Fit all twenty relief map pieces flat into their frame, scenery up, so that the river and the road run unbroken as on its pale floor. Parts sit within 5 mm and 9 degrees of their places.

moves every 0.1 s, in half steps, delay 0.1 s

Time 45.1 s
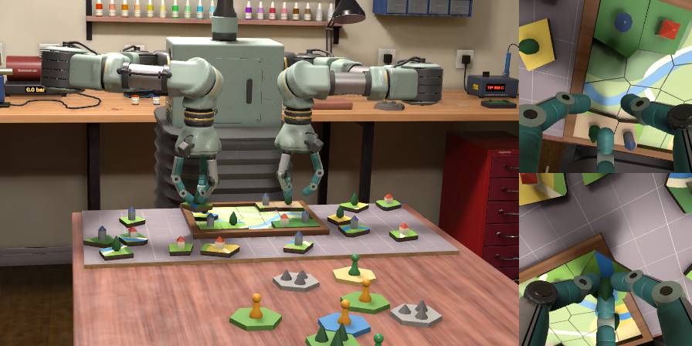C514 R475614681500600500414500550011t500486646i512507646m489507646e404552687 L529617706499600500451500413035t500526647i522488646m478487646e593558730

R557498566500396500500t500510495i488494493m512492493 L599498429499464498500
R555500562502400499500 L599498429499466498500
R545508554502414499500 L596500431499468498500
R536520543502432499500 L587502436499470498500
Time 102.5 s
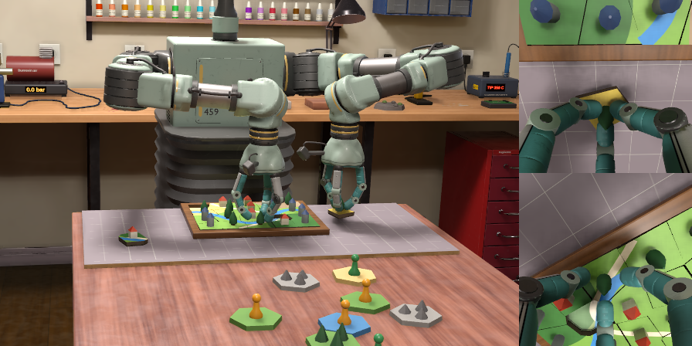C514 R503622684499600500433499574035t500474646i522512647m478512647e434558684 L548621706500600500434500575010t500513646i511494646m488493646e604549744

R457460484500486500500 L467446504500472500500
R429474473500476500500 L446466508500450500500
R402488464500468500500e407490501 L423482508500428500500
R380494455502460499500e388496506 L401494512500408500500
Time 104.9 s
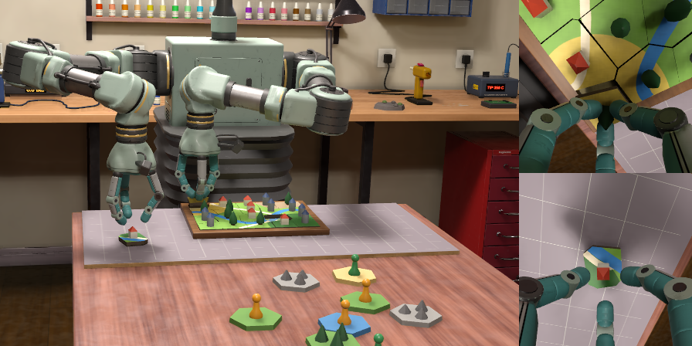C514 R440620659500600500400500508035t500474647i522512647m477513647e381552697 L469622714499600500521500402010t500513646i511494646m488493646e538572707

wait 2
R504496502 L505498504i489507494m511508493
hold
R505496504
hold
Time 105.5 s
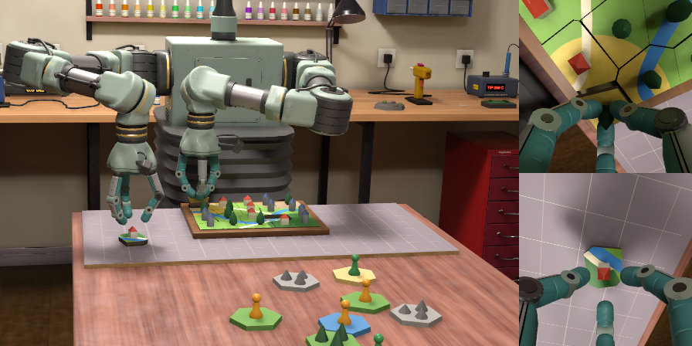C514 R440620659500600500400500508035t500474647i522512647m477513647e381551697 L469622715499600500521500402010t500514646i511494646m488493646e539572707

L503496501
R501498502
hold
R501506502t500501499i498499499m502499499 L501498502499498498500
R503520501t500505498i493496497m507496497 L501500502501496497500
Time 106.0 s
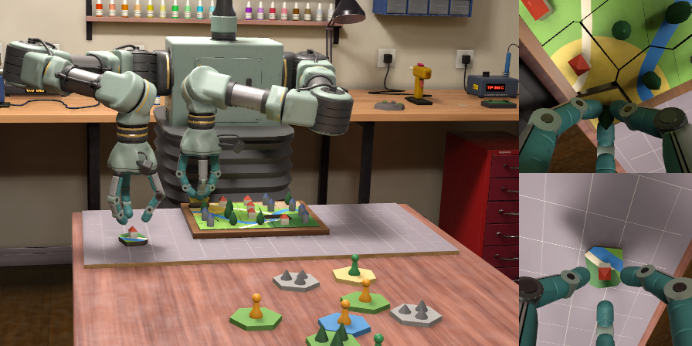C514 R440620659500600500400500508035t500474646i522512647m478513647e381552696 L470622714499600500521500402010t500514646i511494646m488493646e539572707

R503530501t500501500i498499500m502499500 L501506502501494497500
R501534502t500504499i495497498m505497498 L501512502
R501528502t500507498i491495497m509495497 L501518502
R501520502t500499500i500500501m501500500 L501520502
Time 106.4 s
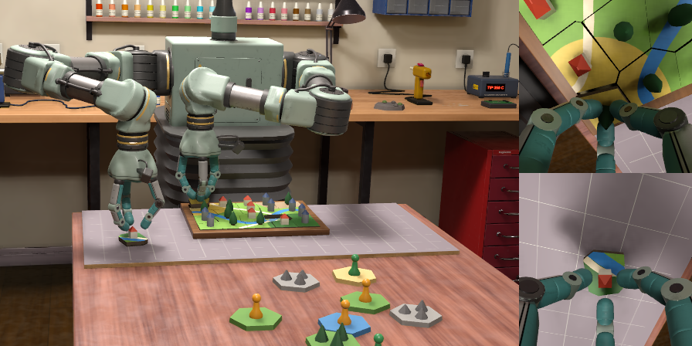C514 R440625659500600500400500508025t500478645i517510645m482510645e382555696 L470624714501600501523500403010t500514646i511494646m488493646e538573707

Rt500502500i497499499m503499499 L502516503
R502504503t500497502i506504503m494504503
hold
Rm496502502
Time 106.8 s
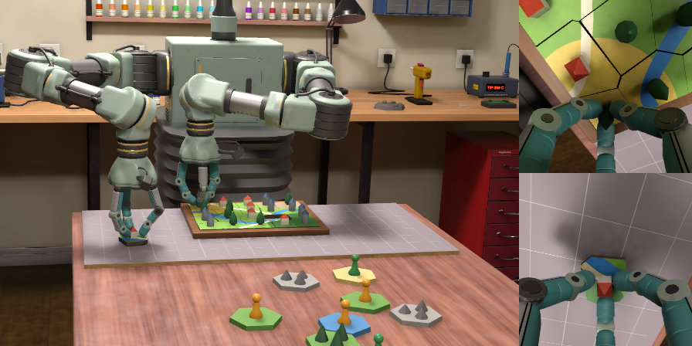C514 R440627659500600500400500508023t500479646i516510645m484510645e382556696 L470626714501600500523500403010t500514646i511494646m488493646e538575707

L501500502
hold
Rt500503500i496498500m503498500 Lt500493497i492505495m508506495
Rt500504500i495497500m504498500 Lt500498499i497502499m503502499
R501498502t500504500m504498500 L501498502t500501500i501500500m499500500
Rt500504500i495497499m504498500 Lt500502500i502499500m498499500
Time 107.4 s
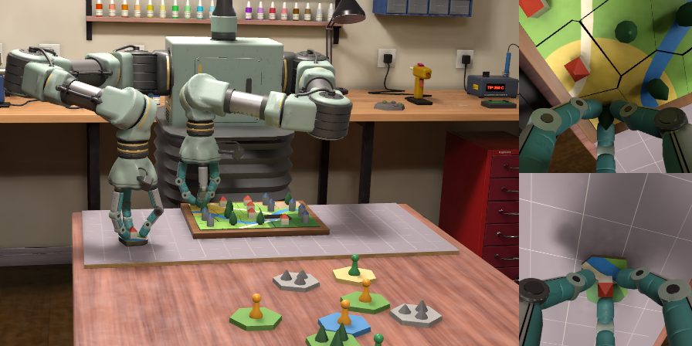C514 R441628659500600500400500508020t500482646i515509647m484509647e382556696 L470626714501600500523500403012t500515646i512494646m487493646e538575707

Rt500504500i496497500m504498500 Lt500503500i503498500m497498500
R501498502t500504500i497498500m504498500 Lt500504500i504498500m496498500
R501496502t500502499i496497498m504498498 L499496503t500509500i509494500m492495500
R502484503t500506496i491494494m509495494 L500488504
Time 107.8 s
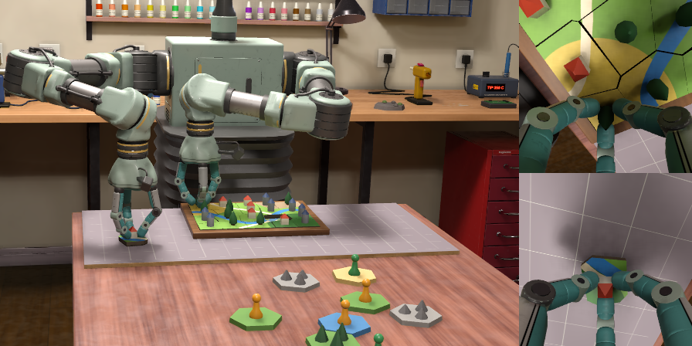C514 R441628659500600500400500508014t500484647i513508647m487508647e382556696 L470627714501600500523500403023t500520646i517491646m483490646e538575707

R505466504500502500500t500509495i487492491m512493492 L502476503m495497501
R515444509500508500500t500508496i489494494m509495495 L504456502t500503501
R529430517500520500500t500506497i492496496m506497497 L508440502
R551434529501536502500 L525438499
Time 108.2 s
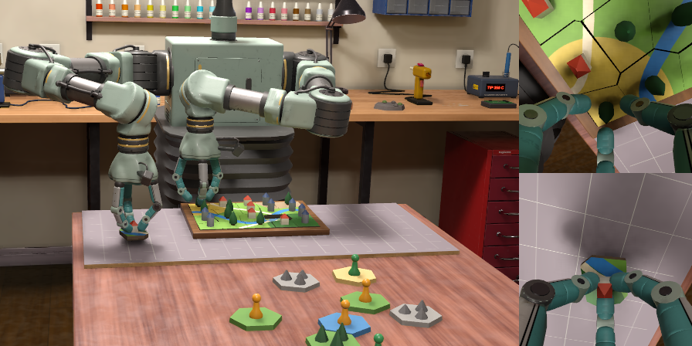C514 R442622659500600500401500510012t500485646i512507646m488507645e382552696 L470622714501600500524500403035t500526646i522487646m478487647e538571707

R570446541501550502500 L546444495
R587466549500560500500i493495496m506496497 L577462492
R594482552500566500500 L605478487e606492519
R595494554500568500500 L631488484
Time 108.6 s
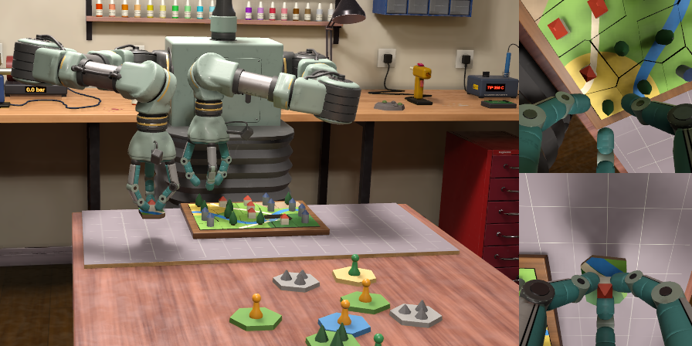C514 R455614667500600500409500542012t500485646i512507646m488507646e390550692 L480614713501600500523500403036t500526647i522487646m478487647e549565708

R595498554500568500500 L651492481
R595498554500568500500t500507497i491494495m508496496 L662490480
R595496554500570500500t500508497i490493494m509495495 L665490482500500500500
R595496554500570500500t500509496i489492493m511494494 L664490480
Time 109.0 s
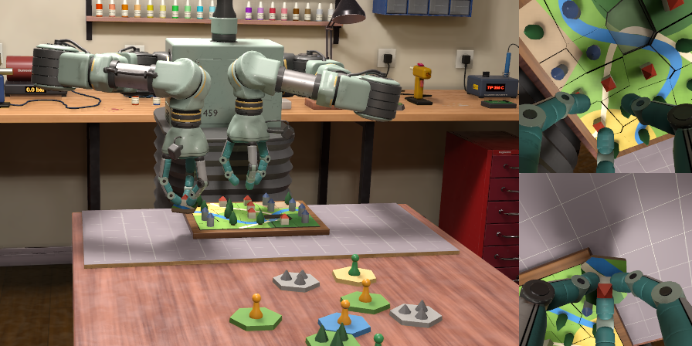C514 R469614674500600500429500570012t500485646i512507646m488507646e402552688 L503613709500600500523500403036t500526647i522487646m478487647e575564717

R595498554500570500500t500507496i491493494m508495495 L664490480
R595498554500568500500t500508496i489492494m510495495 L664490480
R595498554499568498500t500509496i489492493 L664490480
R595498554499568498500t500508497i490493494m508496496 L666490479
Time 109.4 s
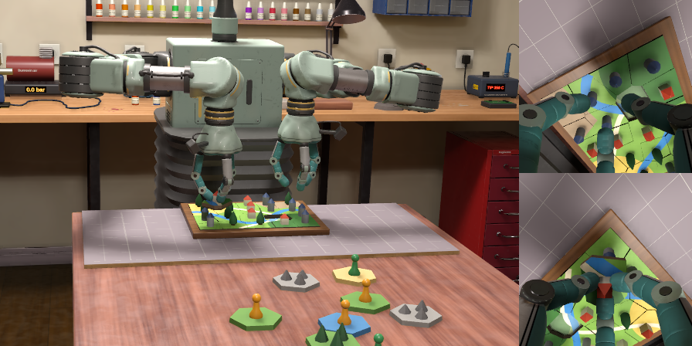C514 R485614683499600500462500593012t500485645i512507646m488507645e417555685 L530612705500600501523501403036t500526647i522487646m478487647e597561734

R594498552499570498500t500507497i491494495m507496497 L664490480
R594498552502570499500t500508496i490493494m508495496 L664490480
R591498552502568499500t500509496i489492493m510494495 L662490480
R581508546500560500500 L648490481
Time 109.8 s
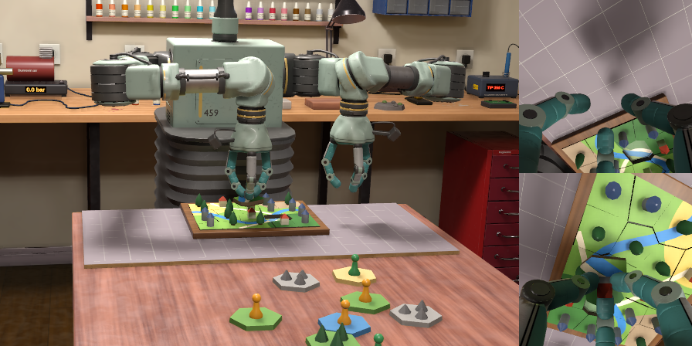C514 R501614691500600500501500600012t500485646i512507646m488507646e434559684 L558610701500600501524501403036t500526647i522487646m478487647e610558751

R565520540500550500500t500506497i493494496m506497497 L627492485
R543538527500534500500 L596492487
R525550517499522498500 L567494491
R510540508 L537496496
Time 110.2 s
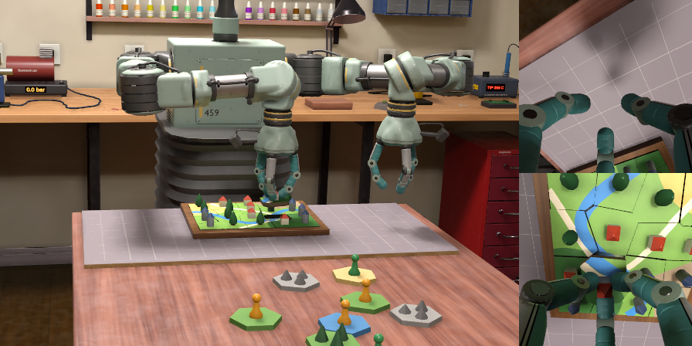C514 R512618697499600500528500596012t500484646i512507646m488507646e444564685 L579610698500600500523501403036t500526647i522487646m478487647e615556759

R502522503 L516496499
hold
hold
hold
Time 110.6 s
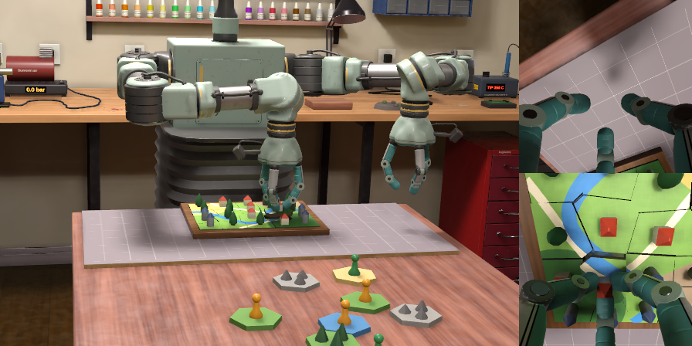C514 R513623698500600500531500595012t500484646i512507646m488507646e444567685 L583609698500600500523500403036t500526647i522487646m478487647e615556760

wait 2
R497498502 L496496500
R496498500 L493496500
hold
R496498500 L494496501498500501500
hold
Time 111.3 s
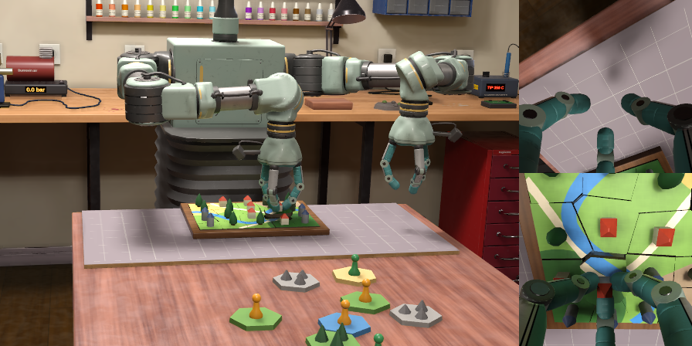C514 R513623697500600500531500595012t500484646i512507646m488507646e444567685 L582609698500600500524500403036t500526647i522487646m478487647e615556760

hold
L498498501
hold
R498498501501502502500m505496497
R499500503499506503500
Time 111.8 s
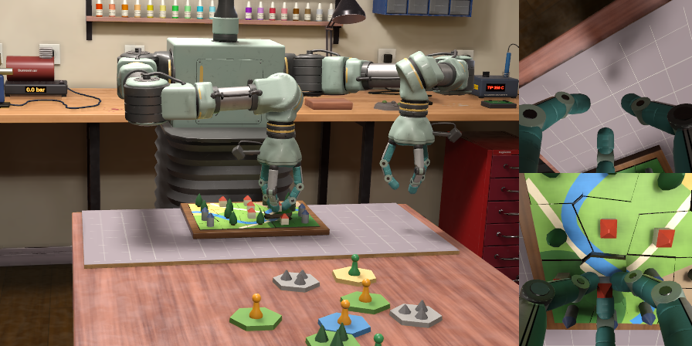C514 R513623697500600500531500595012t500484646i512507646m488507646e444567685 L582609698500600500524500403036t500526647i522487646m478487647e615557760

hold
R499502503
R499506503
R498510501
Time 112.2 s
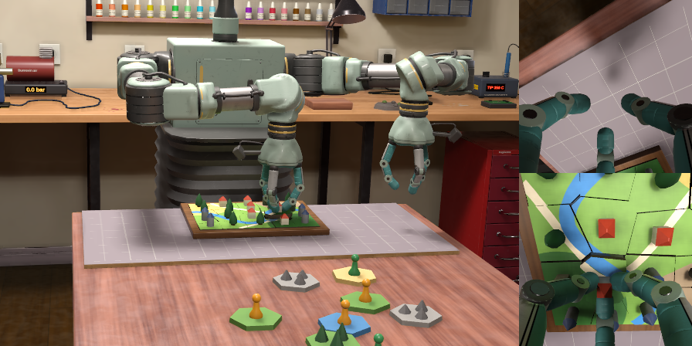C514 R513623698499600500533501594012t500484646i512507646m488506646e445567686 L582609698500600500523500403036t500526647i522487646m478487647e615557760

R497514502
R497514502500498500500
R498512504
hold
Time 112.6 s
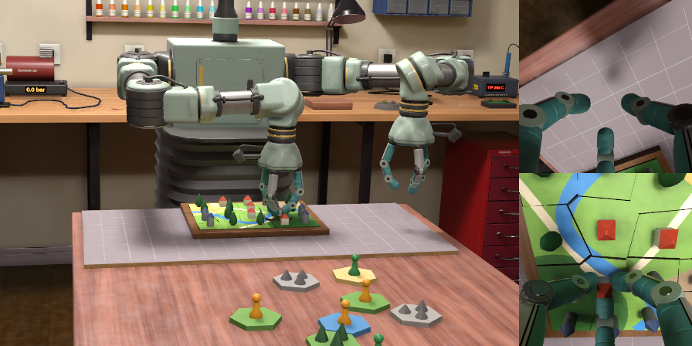C514 R513626698499600500533501594012t500484646i512507646m488506646e445569686 L582609698500600500523500403036t500526647i522487646m478487647e615557760

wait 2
R498498501t500504498i495496497m503498498
R498496501t500501500i499499500m501500500
Rt500499500i501501500m499501500
Rt500498500i502501500m498501500
Rt500497500i503502500m497502500
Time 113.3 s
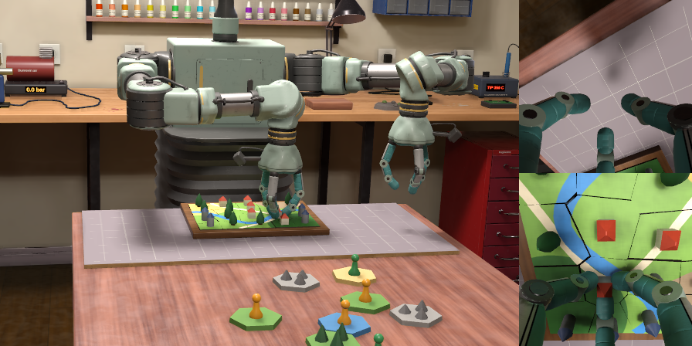C514 R513626698499600500533501595016t500482646i514508646m486507646e445569686 L582609698500600500523500403036t500526647i522487646m478487647e615557760

Rt500495500i506503500m494503500
R498490501t500493500i508505500m492505500
R497482502
R497466502m496503500
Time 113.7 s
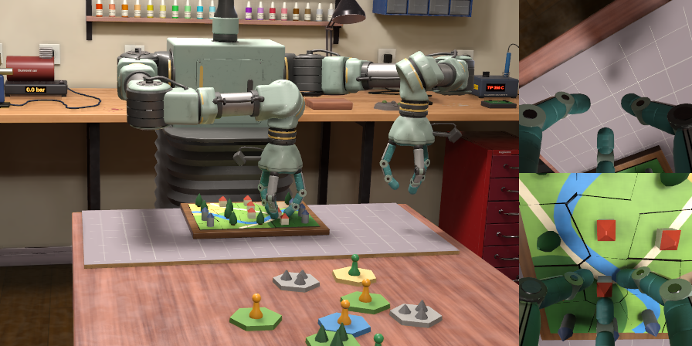C514 R513626698499600500533501595031t500476646i521512646m480511646e445568686 L582609698500600500523500403036t500526647i522487646m478487647e615557760

R493452504500496500500m498501501
R480438510500482500500t500499501m499501501e486464497
R463430516500464500500
R440424525502442499500
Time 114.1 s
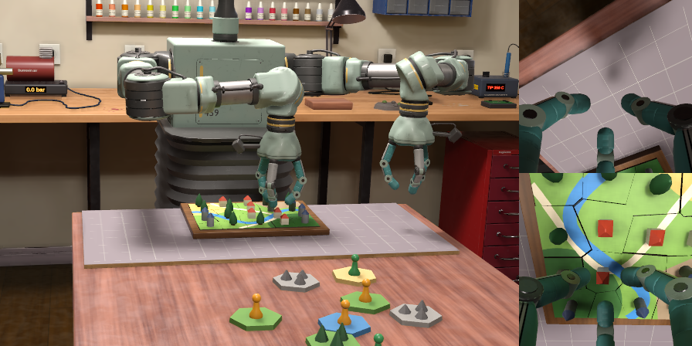C514 R510615699499600499521501598035t500474647i522513646m478513647e443562685 L582609698500600500523500403036t500526647i522487646m478487647e615556760

R421420532502424499500
R411420539502414499500
R411424539502412499500
R427438534502426499500
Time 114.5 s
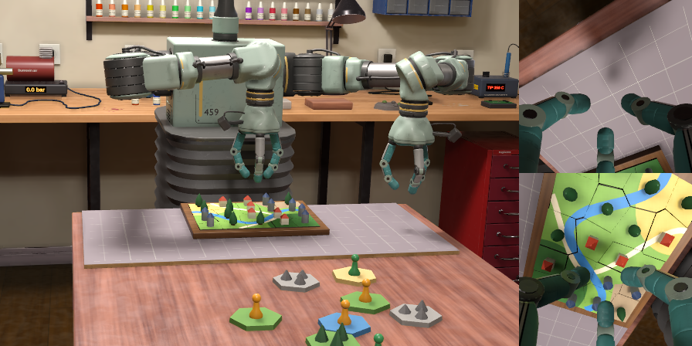C514 R496602705500600500473500596035t500474647i522513646m478513647e431551685 L582609698500600500523500403036t500526647i522487646m478487647e615556760

R445454525502444499500
R467472516500468500500
hold
hold
